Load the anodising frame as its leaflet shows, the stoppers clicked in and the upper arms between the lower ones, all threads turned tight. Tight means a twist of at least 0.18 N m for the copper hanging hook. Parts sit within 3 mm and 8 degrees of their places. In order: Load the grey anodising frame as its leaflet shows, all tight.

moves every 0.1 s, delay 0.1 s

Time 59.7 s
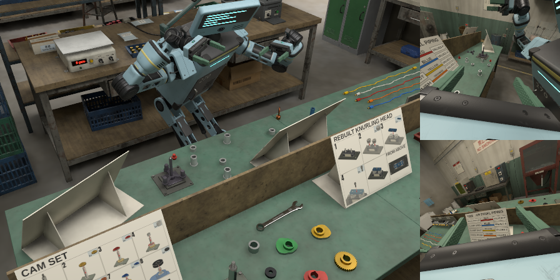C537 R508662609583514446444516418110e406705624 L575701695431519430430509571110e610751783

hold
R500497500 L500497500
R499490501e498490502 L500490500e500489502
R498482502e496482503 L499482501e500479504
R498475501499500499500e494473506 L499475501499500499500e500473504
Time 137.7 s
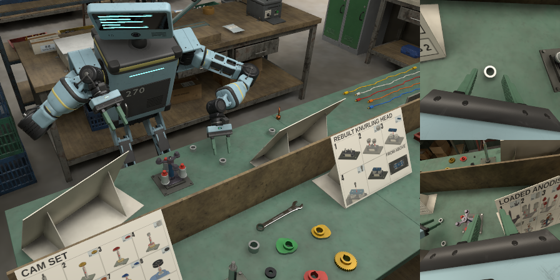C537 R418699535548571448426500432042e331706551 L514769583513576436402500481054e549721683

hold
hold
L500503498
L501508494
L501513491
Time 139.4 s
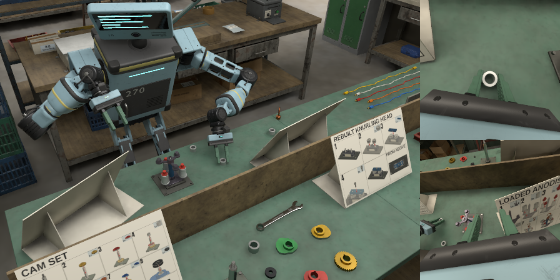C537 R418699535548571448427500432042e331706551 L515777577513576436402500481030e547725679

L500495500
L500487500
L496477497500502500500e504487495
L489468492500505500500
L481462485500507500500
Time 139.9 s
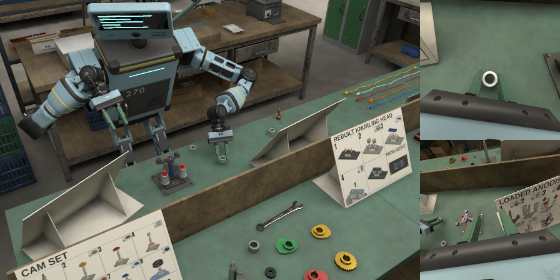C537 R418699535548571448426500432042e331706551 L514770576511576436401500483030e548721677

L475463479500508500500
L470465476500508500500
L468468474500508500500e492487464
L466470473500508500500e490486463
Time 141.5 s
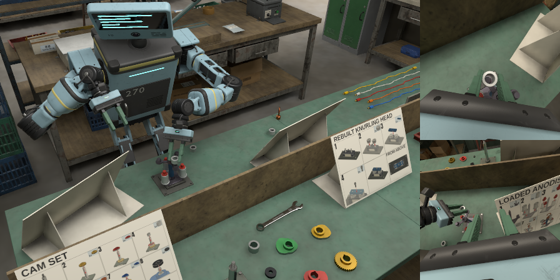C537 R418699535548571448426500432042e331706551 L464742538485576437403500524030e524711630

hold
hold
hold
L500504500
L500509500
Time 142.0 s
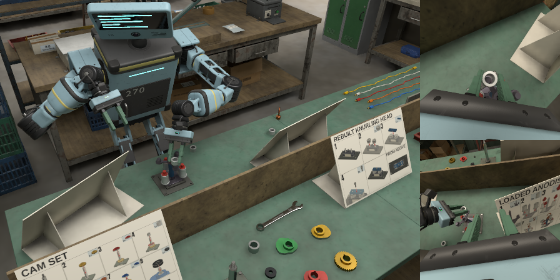C537 R418699535548571448427500432042e331706551 L464743538485576437403500524030e524711630

L500512500
L501511500
L501510500
L500509500
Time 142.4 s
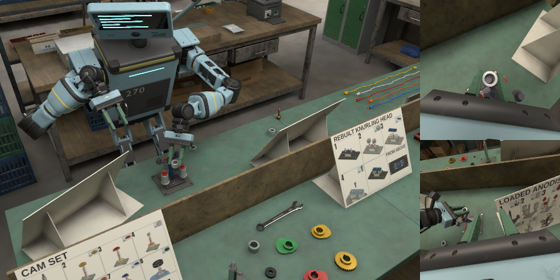C537 R418699535548571448426500432042e331706551 L465747538485576437403500524030e524714631

hold
hold
hold
hold
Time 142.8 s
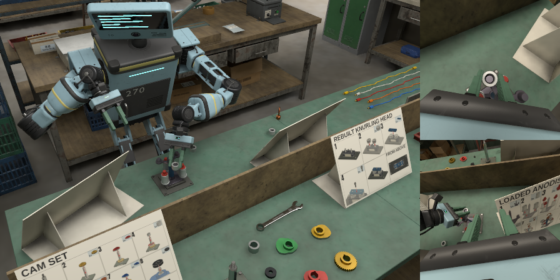C537 R418699535548571448426500432042e331706551 L464749538485576437403500524030e523715631

R500500500500500500512 L500501500500500500524
hold
hold
hold
hold
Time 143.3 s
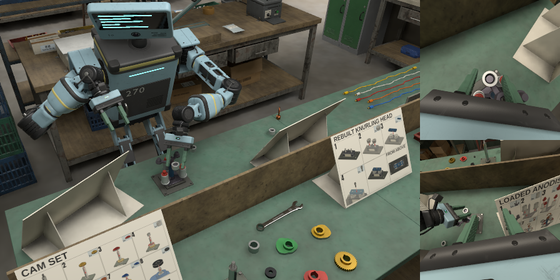C537 R418699535548571448426500432054e331706551 L464749538485576437403500524054e523715631

hold
R503503502 L500495502
R509508505500498500500 L501488504
R519516510500496501500 L507481511500498500500
R528524515501493501500 L515477521500494500500
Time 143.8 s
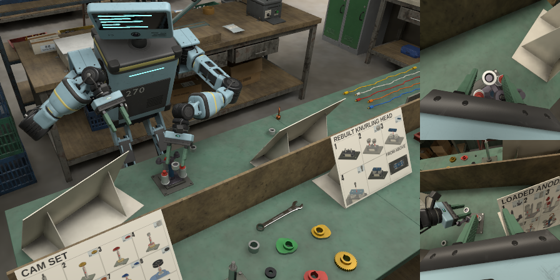C537 R422703537549571449428500430054e334708550 L465745540485576437403500523054e525713632

R535529520501492501500 L525481530500490500500
R537532523500491501500 L532488536500488500500e527494527
R537533527500491501500 L536495539500487500500e528496533
R535533529501491501500 L538499539500487500500e526499535
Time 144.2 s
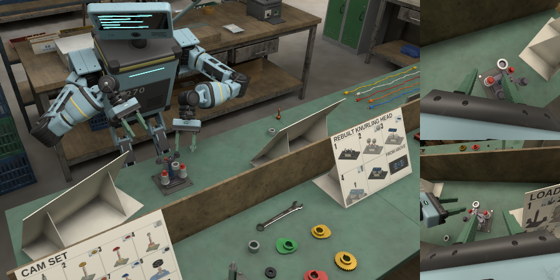C537 R437716547554572457438499422054e345716549 L478739554496576435400500507054e536710643

R533531531500491500500 L539502539500486500500e523501537
R532533532500490500500 L539505540501486500500e521502539
R530531534500490501500 L539504539500487500500e519500541
R528533536501491501500 L539507539500487500500e517501542
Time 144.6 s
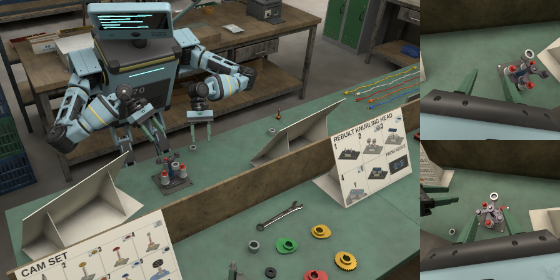C537 R451730561559573465450499414054e357725550 L495740571508575435401500487054e546711660

R527533538501491501500 L540507539501486500500e515500543
R525532538501491501500 L539507539501487500500e512498545
R523531539500491501500 L539508538500487499500e510497547
R522532541500491500500 L539510538500486499500e508495547
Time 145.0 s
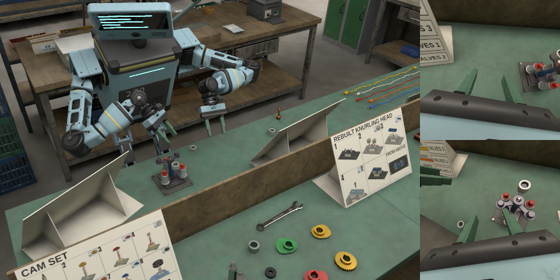C537 R462744577562574474462499408054e368733554 L512743587521575438405500468054e552710679

R521533541501491501500 L539510538500486500500
R519533541501490501500 L539510538501487500500
R518533540500490501500 L540510538501487500500
R517533539500491500500 L539511538500487500500
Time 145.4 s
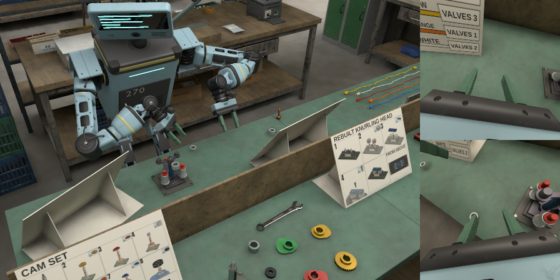C537 R471758595564575483475499403054e377742561 L529747604533576444414500449054e553707700

R516531532501492500500 L540511537500487500500
R513527521501494501500 L540512537500487500500
R509519510 L540513536500486500500
R505509504500499500500 L540514536500486499500
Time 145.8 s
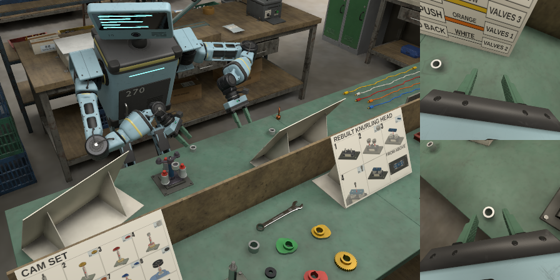C537 R477769605564576489483500401054e382747566 L547753619543576451426499433054e549702718

R502503501 L539515536500487499500
L539517535500487500500
L540519532500487500500
L540521529500487500500
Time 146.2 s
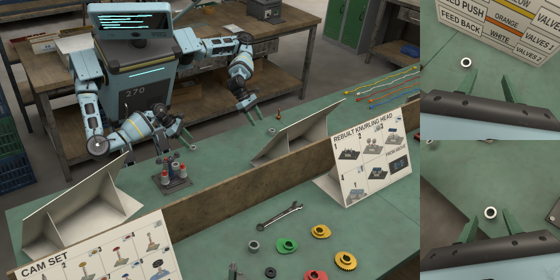C537 R477770605565575489484500401054e382747566 L564760634552576460440499420054e545696729

R500500499 L535521522500489500500
L526520512501491500500
L515516503
L507509500500498500500
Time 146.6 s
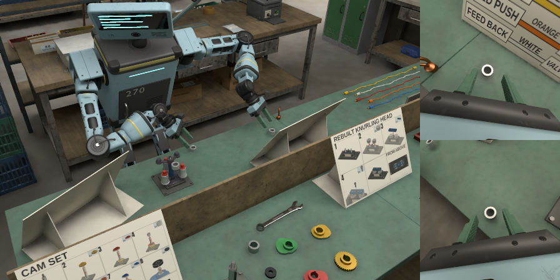C537 R477770605565576489484500401054e382747566 L576768639557576468451500413054e545697729

hold
L500500500
hold
hold
R503505500e499504504
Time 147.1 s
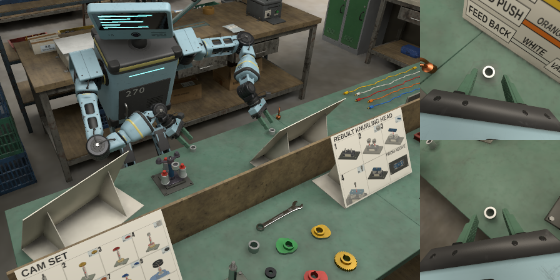C537 R477770605565575489484500401054e382747566 L576769639557576468451499413054e546697729

R506511500e500506505
R508514500e501506505
R509514500
R509512499
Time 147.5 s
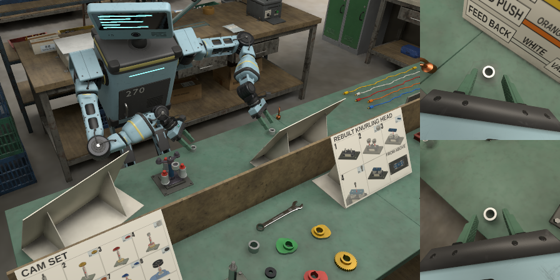C537 R480774605565576489483500401054e383749568 L576769639557576468451500413054e546697729

R507510499
R503506499
R501502500
hold
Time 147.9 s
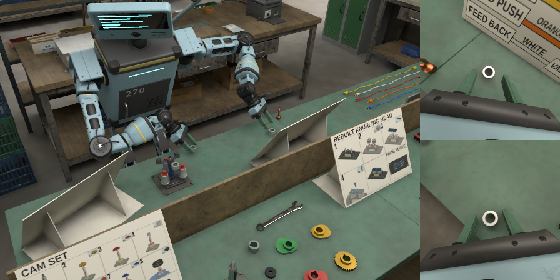C537 R482778604565575489484500401054e383750569 L576769639557576468451500413054e546697729

hold
R500500500500500500460
R500500500500500500460
R500500500500500500460
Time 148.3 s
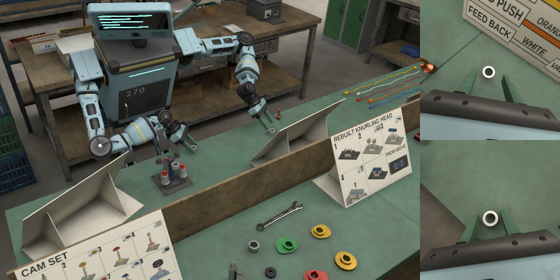C537 R483778604565575489484500401031e383750569 L576769639557576468451500413054e546697729

R500500500500500500469
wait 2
R500496500
R500488500
R499478497500498500500
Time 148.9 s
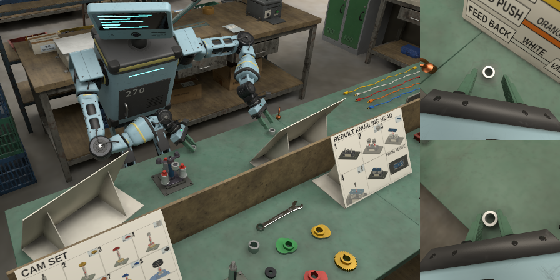C537 R482777604565576489484500401030e384749569 L576769639557576468451500413054e546697729

R497468492500496500500
R495462484500495500500
R492460477501495500500
R490462471501494500500e484475478
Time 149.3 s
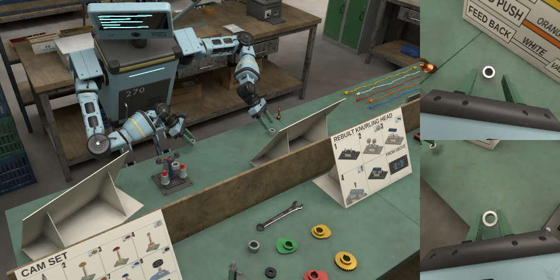C537 R481763600565575493489500401030e382740561 L576769639557576468451499413054e546697729

R489464467500494500500e480475479
R489467465500494500500e478475481
R488469463500494500500e476475483
R487472460500494500500e474477485
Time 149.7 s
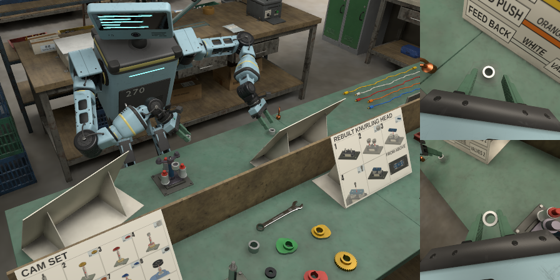C537 R476748585566575499498500400030e373729553 L576769639557576468451499413054e546697729

R486475459500494500500
R486483459500494500500
R487495461500495500500
R490506470500496500500
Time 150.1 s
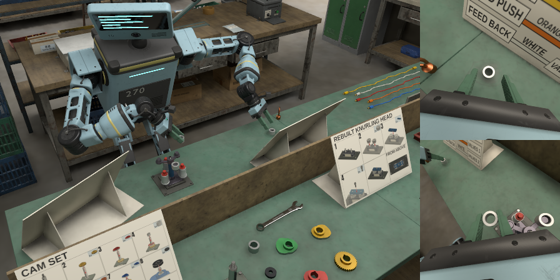C537 R470739568565576505507500400030e362722549 L576769639557576468451499413054e546698729

R495513484500497500500e485493498
R499514495e490488497
R500508499e495492498
R500504500e498498499
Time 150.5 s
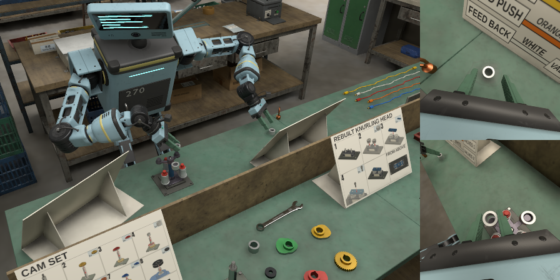C537 R468743562565575507511500401030e357719548 L576769639557576468451499413054e546697729

R499502500500500500500
hold
hold
hold
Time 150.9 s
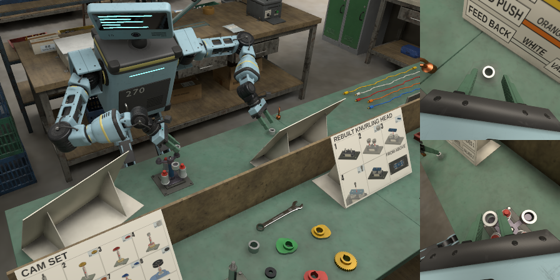C537 R468744562565575507511500401030e357719548 L576769639557576468451500413054e546697729

R500504500 L504505499
R499508499e496499500 L507511497
R499511499e496498500 L509514496500500499500
R499510500e497499500 L509514496
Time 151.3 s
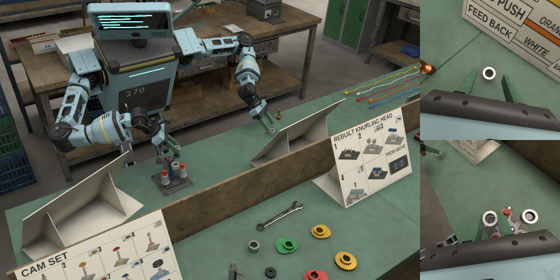C537 R467746562565575507511500401030e356719548 L578772639557576468451500413054e546699727

R500510500e498500500 L507513497
R500508500e498500500 L506510497
R500504500
R499502500
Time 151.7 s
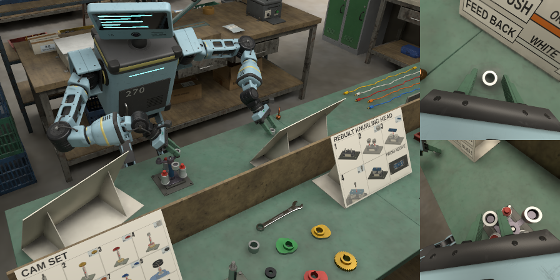C537 R467750562565575507511500401030e356719548 L581777637557575468451500413054e547702724

hold
hold
R500501500500500500520 L500500500501500500460
L500500500501500500460
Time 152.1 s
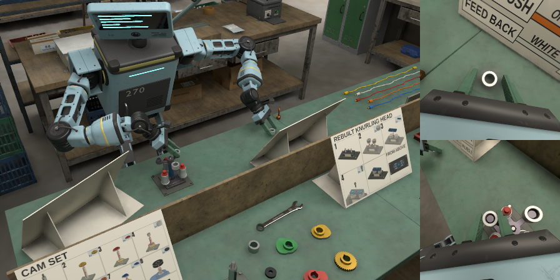C537 R467750562565575507511500401036e355719548 L581777637557575468451500413046e547702724

L500500500500500500460
L500500500500500500469
R500498500 L500499500
R497492500 L500492499
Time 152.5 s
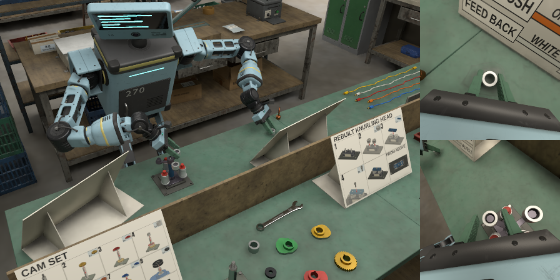C537 R467750562565575507511500401050e355719548 L581777637557576468451501413030e547702724

R493484499500501500500 L498483498499501500500
R484474500500506500500 L488475491499506500500
R475467501500511499500 L476472482500511501500
R466465497499516499500 L467472475500514500500
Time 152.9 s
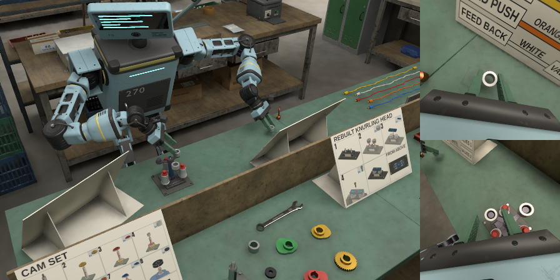C537 R461740562566575501502500400050e350714548 L576767633554576463444500417030e547699726

R461467492499518499500 L461476471500514500500
R459469486500518499500 L458479469500515500500
R459471479500518499500 L457481469500515501500e506506483
R460472473500518499500 L457483469500515501500e507505479
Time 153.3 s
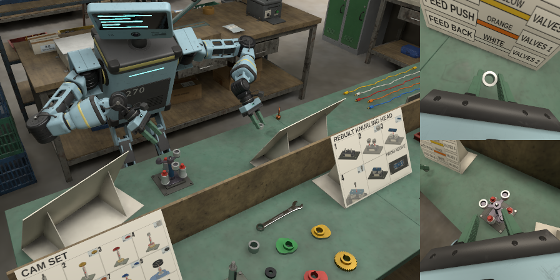C537 R444726556565574483475499403050e335707550 L559758621545576452427500431030e548701722

R463473469500518499500 L457484468500515500500
R466475465500518499500 L456486469500515500500
R468476461499518500500 L456486469500514500500
R470477458499518500500 L456486469500514501500
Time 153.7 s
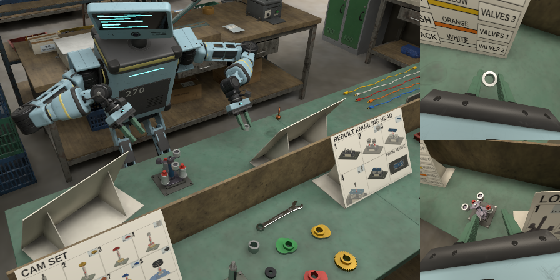C537 R428715541559573465450499413050e323700554 L539751608534576444414500449030e551705710

R473477456499518499500 L456487468500515501500e505507461
R475479454500518499500 L455488468500515500500e504506459
R477479454500518499500 L455488469500515500500e502506458
R479480455499518499500 L455488469499515501500e499506458
